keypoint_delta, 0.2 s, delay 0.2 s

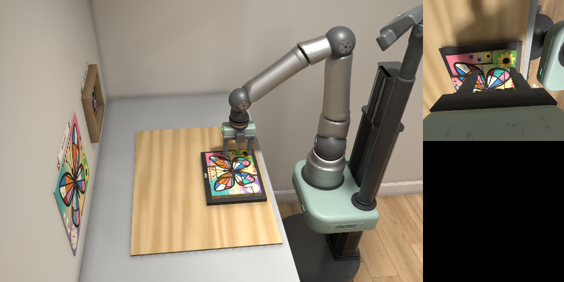R 101 999 1169, 0 100 0, 99 0 11, 74. Base. Camera 1066, 0 63 78, 100 -1 0

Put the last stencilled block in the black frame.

R497414464464501497536501505 B500500500
